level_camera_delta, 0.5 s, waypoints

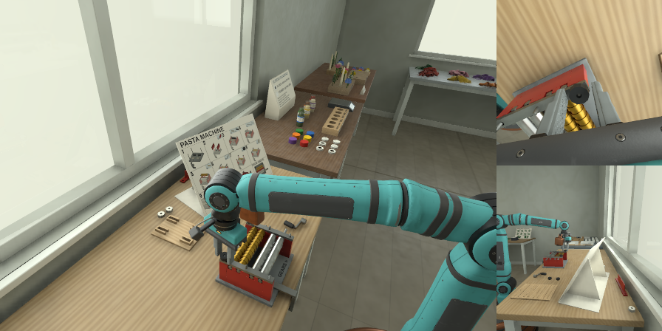R -29 628 541, 0 100 0, -79 0 62, 34. Base. Camera 740, 3 53 85, 100 -6 0

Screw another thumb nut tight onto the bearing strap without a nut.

R500500500500369499500 B500500500
